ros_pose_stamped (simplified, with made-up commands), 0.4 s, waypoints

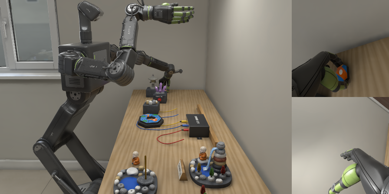R 558 -93 631, 72 67 15, 69 -69 -23, 96, tips 15 -12 123, 21 106 124, 4 106 125, -13 107 122, -28 104 102. L 293 793 20, -2 2 -100, 61 -79 -3, 49, tips 15 -14 124, 24 -78 126, 7 -79 125, -10 -40 66, -22 -39 59. Base. Camera 753 -1347 579, -27 92 -27, 96 28 -1
right_pose: {position: {x: 0.5583, y: -0.0928, z: 0.6309}, orientation: {x: -0.629, y: -0.166, z: -0.670, w: 0.358}}
right_gripper: {position: 0.0960}
right_thumb: {thumb_x: 0.0149, thumb_y: -0.0120, thumb_z: 0.1231}
right_index: {index_x: 0.0211, index_y: 0.1056, index_z: 0.1242}
right_middle: {middle_x: 0.0039, middle_y: 0.1063, middle_z: 0.1253}
right_ring: {ring_x: -0.0125, ring_y: 0.1067, ring_z: 0.1216}
right_little: {little_x: -0.0281, little_y: 0.1044, little_z: 0.1022}
left_pose: {position: {x: 0.2925, y: 0.7933, z: 0.0198}, orientation: {x: -0.946, y: -0.324, z: 0.007, w: 0.011}}
left_gripper: {position: 0.0491}
left_thumb: {thumb_x: 0.0152, thumb_y: -0.0143, thumb_z: 0.1244}
left_index: {index_x: 0.0241, index_y: -0.0783, index_z: 0.1256}
left_middle: {middle_x: 0.0068, middle_y: -0.0785, middle_z: 0.1252}
left_ring: {ring_x: -0.0102, ring_y: -0.0402, ring_z: 0.0657}
left_little: {little_x: -0.0216, little_y: -0.0386, little_z: 0.0595}
base: {forward: 0.0000, left: 0.0000, turn_left: 0.000}

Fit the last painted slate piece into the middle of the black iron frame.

right_pose: {position: {x: 0.5581, y: -0.0934, z: 0.6310}, orientation: {x: -0.628, y: -0.166, z: -0.670, w: 0.358}}
left_pose: {position: {x: 0.2930, y: 0.7927, z: 0.0193}, orientation: {x: -0.946, y: -0.324, z: 0.007, w: 0.011}}
left_gripper: {position: 0.0328}
left_thumb: {thumb_x: 0.0159, thumb_y: -0.0221, thumb_z: 0.1234}
left_index: {index_x: 0.0231, index_y: -0.0755, index_z: 0.1246}
left_middle: {middle_x: 0.0060, middle_y: -0.0746, middle_z: 0.1243}
left_ring: {ring_x: -0.0102, ring_y: -0.0402, ring_z: 0.0627}
left_little: {little_x: -0.0206, little_y: -0.0386, little_z: 0.0565}
base: {forward: -0.0002, left: 0.0003, turn_left: 0.000}
